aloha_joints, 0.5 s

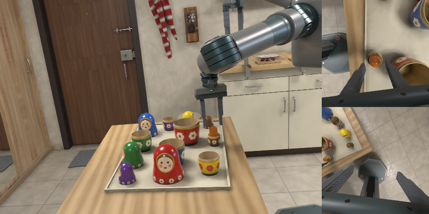R joints 111 15 -79 111 -65 97 -81, 442 12 1311, 0 0 -100, 0 -100 0, 128. L joints 51 83 -75 137 -111 78 10, 352 410 969, 0 0 -100, 72 69 0, 58. Torso joints 843. Base. Camera -365 1520 1461, 64 -71 -29, -76 -64 -11
[0.889, 1.450, -1.304, 2.396, -1.933, 1.353, 0.167, 0.46, 1.934, 0.269, -1.381, 1.938, -1.138, 1.700, -1.410, 1.00, 0.843, 0.000, 0.000, 0.000]

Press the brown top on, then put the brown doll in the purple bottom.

[1.019, 1.227, -1.211, 2.376, -1.812, 1.585, 0.305, 0.46, 1.934, 0.270, -1.381, 1.936, -1.138, 1.701, -1.413, 1.00, 0.843, 0.000, 0.000, 0.000]
